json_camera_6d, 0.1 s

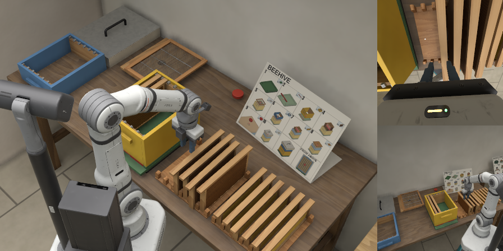R -3 74 1773, 0 68 74, 73 51 -46, 32. Base. Camera 1552, 0 -68 -73
{"arm": {"position": [-0.003, 0.074, 1.773], "rotation": [0.684, -0.536, 0.495, 0.729, 0.507, -0.460], "gripper": 0.032}, "base": [0.000, 0.000, 0.000]}

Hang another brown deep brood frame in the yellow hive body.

{"arm": {"position": [0.004, 0.091, 1.776], "rotation": [0.684, -0.535, 0.496, 0.730, 0.500, -0.466], "gripper": 0.032}, "base": [0.000, 0.000, 0.000]}
